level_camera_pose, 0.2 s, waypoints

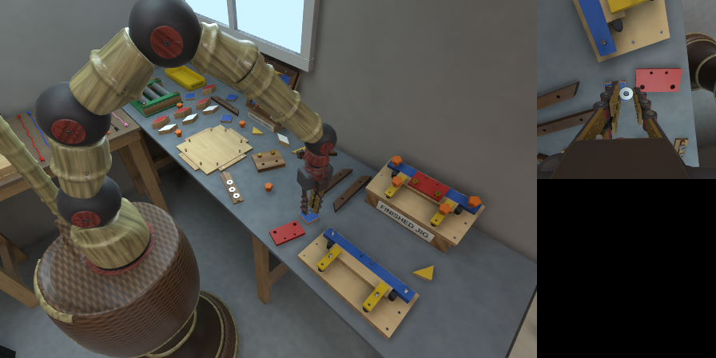R 126 717 577, 0 100 1, -89 0 -45, 22. Base. Camera 820, -1 71 70, 100 1 0
R532679394500600501411500455022 B500500500

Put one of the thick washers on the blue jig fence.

R542679386500600500409500458012
